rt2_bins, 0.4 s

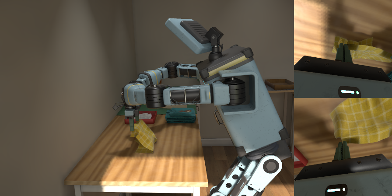R 558 -225 910, 2 2 -100, 1 100 2, 2. L 557 -35 911, -1 -1 -100, 0 -100 1, 2. Base. Camera 263 1467 1430, 13 -97 -22, -99 -12 -6

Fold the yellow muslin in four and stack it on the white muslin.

0 130 130 184 128 128 128 253 131 133 182 129 129 128 251 128 128 128
